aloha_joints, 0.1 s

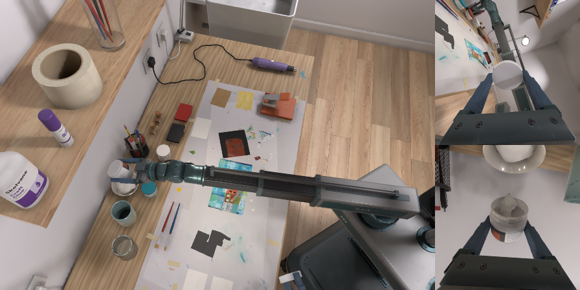R joints 38 168 168 1 -15 -1, 810 -767 152, 76 -59 -27, 62 79 0, 66. L joints -9 59 43 90 -96 165, 487 -140 217, -26 -97 0, -25 7 97, 65. Torso joints 488. Camera 741 -158 1252, -25 -41 -88, -87 50 1
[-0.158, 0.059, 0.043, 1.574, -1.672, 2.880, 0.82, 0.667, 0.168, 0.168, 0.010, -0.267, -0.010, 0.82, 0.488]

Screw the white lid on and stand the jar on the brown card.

[-0.158, 0.059, 0.043, 1.573, -1.672, 2.880, 0.69, 0.666, 0.168, 0.168, 0.007, -0.268, -0.006, 0.70, 0.487]
